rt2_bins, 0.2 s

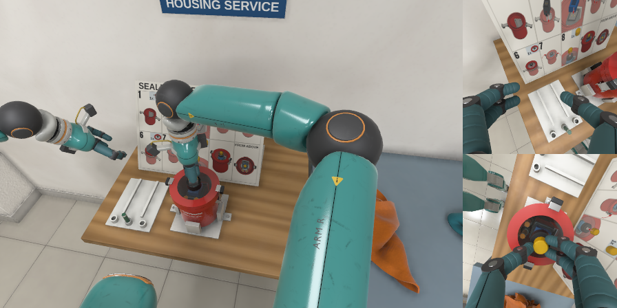R 463 -40 182, 0 0 -100, 94 35 0, 15, tips 0 -17 146, 12 16 147, -12 15 146. L 531 194 193, 49 -31 -82, -54 -84 -1, 60, tips 0 40 138, 12 -38 139, -12 -38 139. Base. Camera 77 -198 702, 67 10 -74, 12 -99 -3

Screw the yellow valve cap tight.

0 128 128 128 128 128 42 255 128 128 128 128 128 128 128 128 128 128 128 128 128 128 128 133 128 128 128 128 128 128 128 128 128 128 128 128
